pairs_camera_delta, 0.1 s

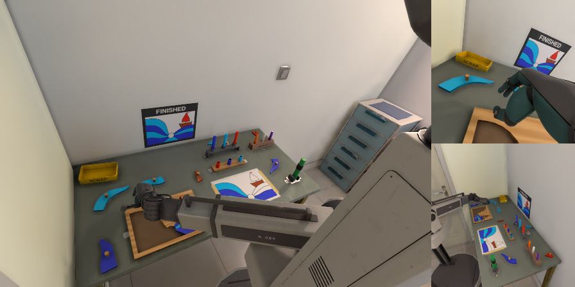R -333 235 892, -50 57 65, -15 -80 58, 30, tips 15 25 121, 24 70 123, 6 70 123, -9 31 78, -18 32 70. Base. Camera 851, 14 -77 -62

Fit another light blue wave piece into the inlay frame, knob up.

position x=-22 y=-7 z=+4 rotation rx=+1.1 ry=-7.9 rz=-5.8 grip=-1 thumb thumb_x=+0 thumb_y=+0 thumb_z=+0 index index_x=+0 index_y=+0 index_z=-1 middle middle_x=+0 middle_y=+0 middle_z=+0 ring ring_x=+0 ring_y=+0 ring_z=-1 little little_x=+0 little_y=+1 little_z=+1 | base forward=+0 left=+0 turn_left=+0.0
